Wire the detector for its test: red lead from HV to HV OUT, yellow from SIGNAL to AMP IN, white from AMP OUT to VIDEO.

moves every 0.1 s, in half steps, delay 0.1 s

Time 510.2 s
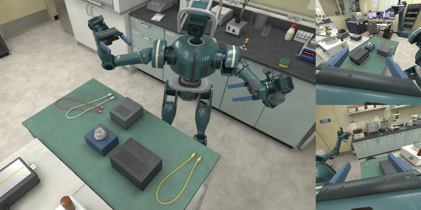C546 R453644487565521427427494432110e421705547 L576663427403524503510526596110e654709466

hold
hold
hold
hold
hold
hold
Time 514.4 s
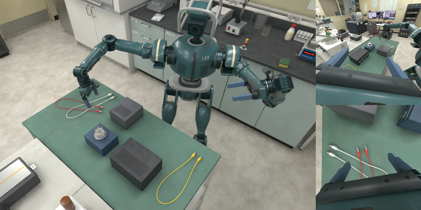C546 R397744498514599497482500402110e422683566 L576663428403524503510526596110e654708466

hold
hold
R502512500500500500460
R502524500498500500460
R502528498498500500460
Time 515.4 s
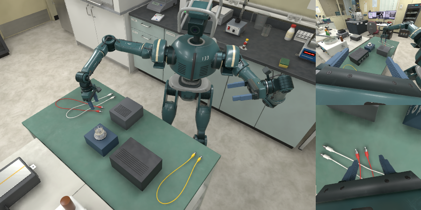C546 R398754498514599497482500402056e422683565 L576663428403524503510526596110e654708466

R502526500
R502522498
R500512500
R500504500
hold
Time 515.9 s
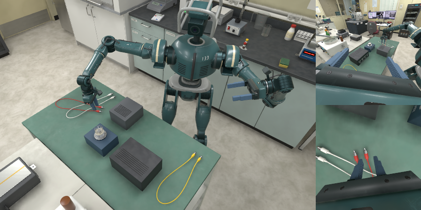C546 R398760498514599497482500402031e422684564 L576663428403524503510526596110e654708466

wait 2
R500508502
R502518504
R503534508500498500500
R505546511500496500500
R505544509
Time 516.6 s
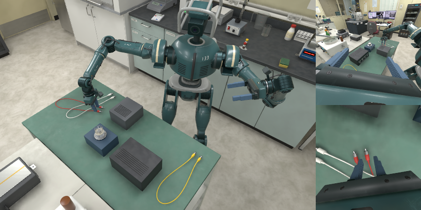C546 R399765500514599497483500401031e422684564 L576663428403524503510526596110e654708466

R504536502
R504528500
R502520500
hold
R502516500
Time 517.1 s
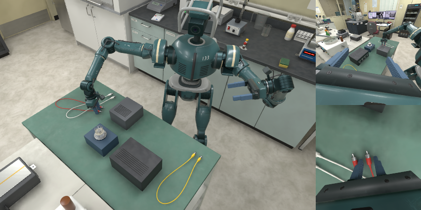C546 R399771500513599497484500401031e421685562 L577663428403524503510526596110e654708466

hold
hold
R502516500498500498469
hold
hold
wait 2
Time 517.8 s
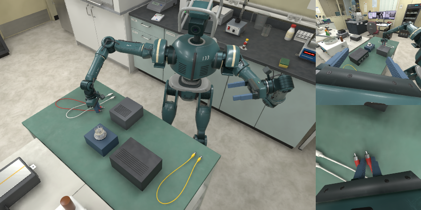C546 R399771502513599498483501401014e421685563 L577663429403524503510527596110e654708466

hold
hold
hold
R500504486
R497494477
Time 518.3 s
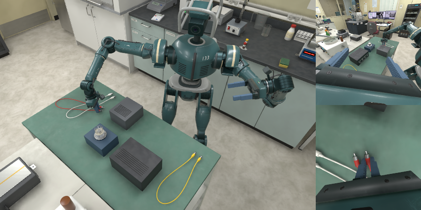C546 R399771501513599498483501401013e421685563 L577663428403524503510527596110e654708466

R486484460494500503500
R475478441489502507500
R463482419483504508500
R454488406481504510500
R449490402479504512500
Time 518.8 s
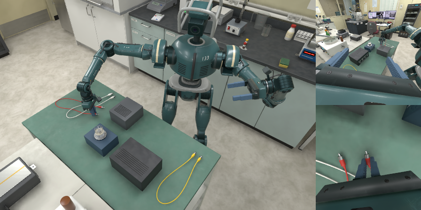C546 R394768488510599490482492402013e420689557 L577663428403524503510526596110e654708466

R445490403479504512500
R436490406479504510500
R432492410479504510500
R437496420481504510500e510522427
R447496434483504510500
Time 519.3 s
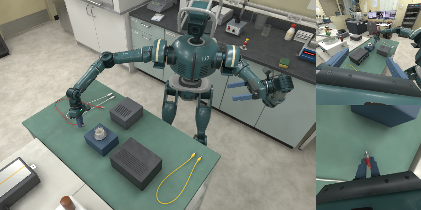C546 R379765463501596471481472406013e420699539 L576663428403524503510526596110e654708466

R461494453487504509500
R477498473
R487500488498500502500
R496500496
hold
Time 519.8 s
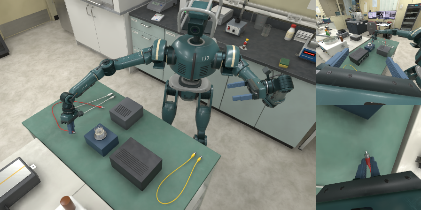C546 R370765452496593463480463409013e423702526 L576663428403524503510526596110e654708466

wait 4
R500500502
hold
hold
hold
R500486502500504500500
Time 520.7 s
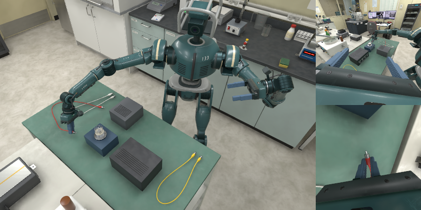C546 R370765452496593463480463409013e423702527 L576663428403524503510526596110e654708466

R501470506502512502500
R508450515504528504500
R519436524506542505500
R535426532506558503500
R550428538502570500500
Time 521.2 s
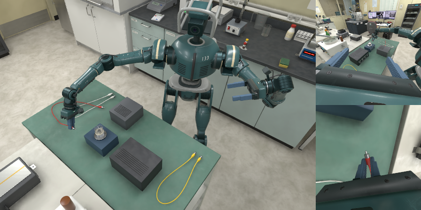C546 R372755455486593467464464414013e420696536 L576663428403524503510526596110e654708466

R572450539496572496500
R590472539493572491500
R603488534490570485500
R609496529486568480500
R612498521483566476500
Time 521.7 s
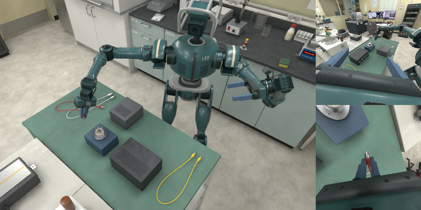C546 R392743465472593477418464455013e420690551 L576663428403524503510526596110e654708466

R613494511481566474500
R615490499479566471500
R616488491479566471500
R610490487481564472500
R598494485485562476500
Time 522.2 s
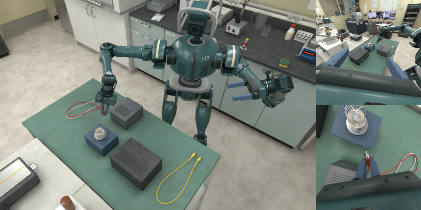C546 R422741466478594475403482518013e420690554 L576663428403524503510526596110e654708466

R570512486488556483500
R540530488489546489500
R517532494493530491500
R504520498496516496500
R500510500498508498500
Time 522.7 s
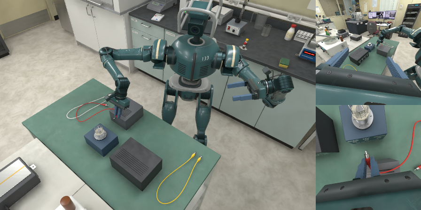C546 R438744463479594473420499560013e419693546 L576663428403524503510526596110e654708466

R500504500
hold
hold
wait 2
R496500496504500498500
R491502489509500495500
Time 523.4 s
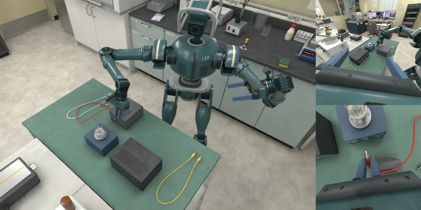C546 R438746463479594473422500563013e419693546 L576663428403524503510526596110e654708466

R482508478515500490500
R475512471520500484500e501504456
R479524473518502484500e505508458
R486534482513502489500e504510468
R495548493507500495500
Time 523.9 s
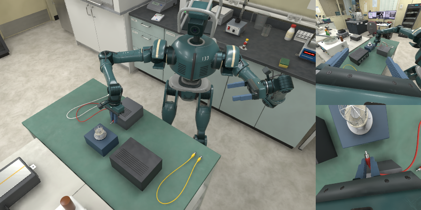C546 R434749458489598487422500563013e420695537 L576663428403524503510526596110e654708466

R500546498
R502542500
R498536498
R496528496
R496522496
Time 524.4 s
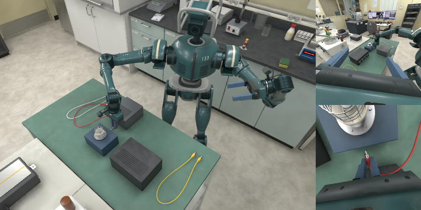C546 R433760457491599490422500563013e420697535 L576663428403524503510526596110e654709466

R495512493
R493506491
R493500491
R493500491
R493498491
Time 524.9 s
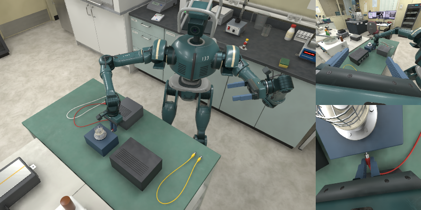C546 R431763455491599490422500563013e421698533 L576663428403524503510526596110e654709466

R493500491
R493500491
hold
hold
R493500491
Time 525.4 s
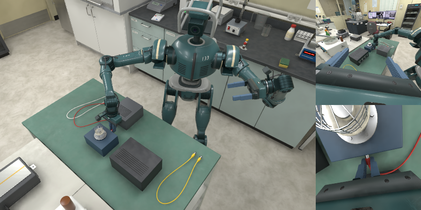C546 R430763454492599490422500563013e421699532 L577663428403524503510526596110e654709466

R489500487
R488500484
R486500482
R488500484
hold
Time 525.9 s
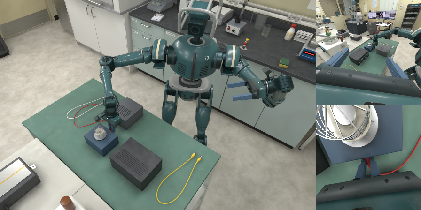C546 R430763453492599491422499563013e421699531 L577663428403524503510526596110e654709466

hold
hold
R495500493
R500500500
R502500502
R502500502
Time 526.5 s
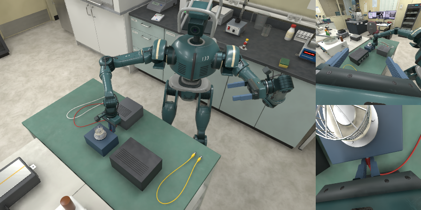C546 R430763453491599490423500563013e421699531 L576663428403524503510526596110e654709466

hold
hold
hold
R500500500500500500514
hold
hold
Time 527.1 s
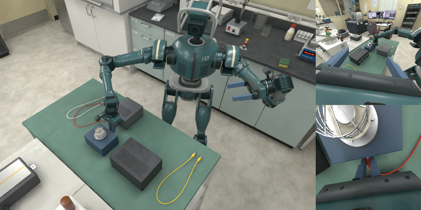C546 R430763453491599489422500563019e421699532 L576663428403524503510526596110e654709466

hold
hold
hold
R500488502
R500474502500500500505
R499452508500496500500
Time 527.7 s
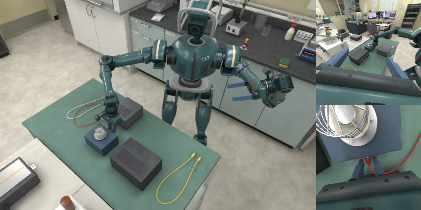C546 R430762453491599489422500563027e421699532 L576663428403524503510526596110e654709466

R496434516500488502500
R488428531499468508500
R479434544496446514500
R473442557498432520500
R468452565501428524500
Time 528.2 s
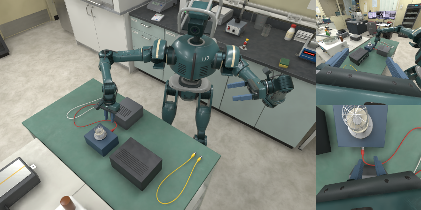C546 R427745461488598484407494537032e420694541 L576663428403524503510526596110e654709466

R465470573505430527500
R461482578509430527500
R460492584515432526500
R460498588519432526500
R462502588524430521500e527478580
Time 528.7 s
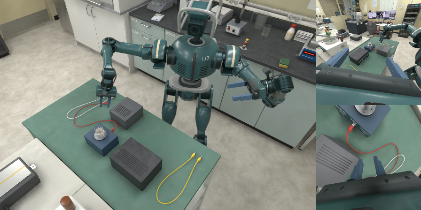C546 R417738482476595481408472473032e422686564 L576663428403524503510526596110e654709466

R464504588527430513500
R466510587528430505500
R469520581529432497500
R473532575526432487500
R480546568523432478500e514498522
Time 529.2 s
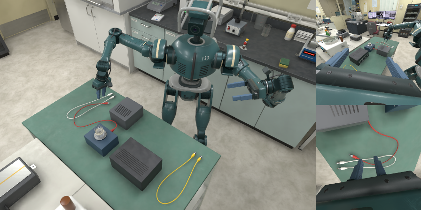C546 R408741505481598489446481418032e430680583 L577663428403524503510526596110e654708466

R487556557517432472500e503506506
R495558544514436469500e493510491
R501552528508446469500
R508544515505458472500
R507528507502474482500
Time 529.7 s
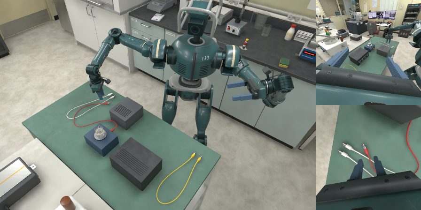C546 R406756518512599499497499400032e430681584 L576663428403524503510526596110e654708466

R506516503501486490500
hold
hold
hold
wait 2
R504508500500498500493
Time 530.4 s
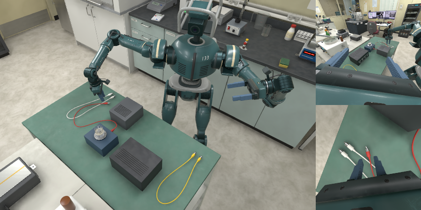C546 R407759518519598501506500400032e428682581 L576663428403524503510526596110e654708466

R508516499500494500500
R516530500500490500500
R522542501500488500500
R520544500500490500500
R512538499
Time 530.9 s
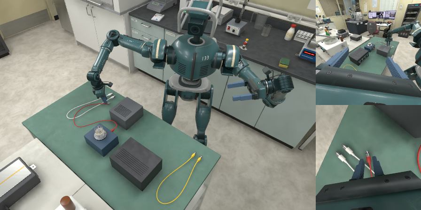C546 R411766518519598503514500401025e428682580 L576663428403524503510526596110e654708466

R506528499
R504520500
hold
R502506502
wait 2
R498504500
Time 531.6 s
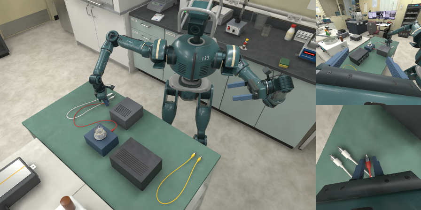C546 R412771518518598503515500401024e427682578 L577663428403524503510526596110e654708466

R496502500
R492504499
R490506499
R492506499498500502476
R492506499
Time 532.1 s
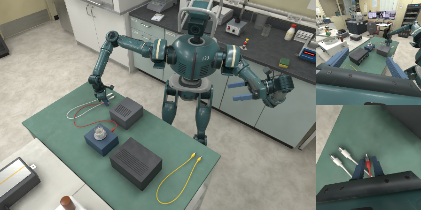C546 R412771518519598503515500401025e427683577 L577663428403524503510526596110e654708466

hold
hold
hold
hold
hold
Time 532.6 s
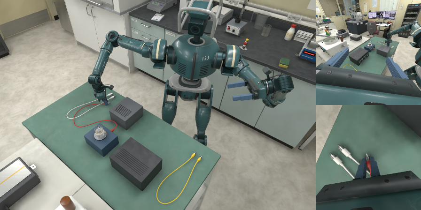C546 R411771518519598503515500401013e427683578 L577663428403524503510526596110e654708466

R496494496
R493480495
R495454491500506504500e508500517
R500430484499514510500e511500523
R514418469496528520500
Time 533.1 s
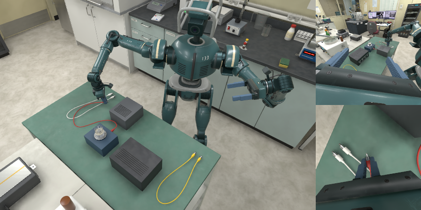C546 R410764517517599501512500401013e427682579 L576663428403524503510526596110e654708466

R527414457493542527500
R543420445489550529500
R552432437485552524500
R563454429482552518500
R571474422481550512500
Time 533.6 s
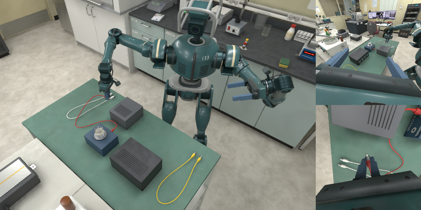C546 R420744503491599491472488405013e429681583 L576663428403524503510526596110e654708466

R578488420481548504500
R582496421480548498500
R581498423481546494500
R582498421481546490500
R582500419482546486500
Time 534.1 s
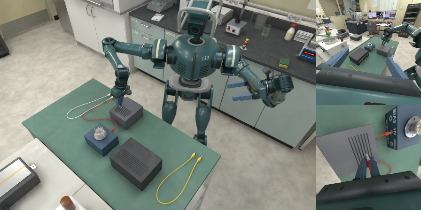C546 R441741481483596479435473429013e422686564 L576663428403524503510526596110e654708466

R582504421484546482500
R582508421486546478500
R582510421486544478500e510530392
R580512421488544479500e520528394
R578514420493544477500e528528397
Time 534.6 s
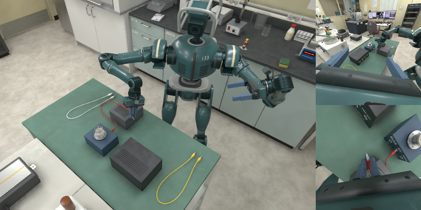C546 R463743459488595473408479466013e420695534 L576663428403524503510526596110e654708466

R578520420495544477500e538528398
R576520420494544481500e545528403
R576520420496546483500e555528404
R577522422498546486500e563524407
R577522424497546490500
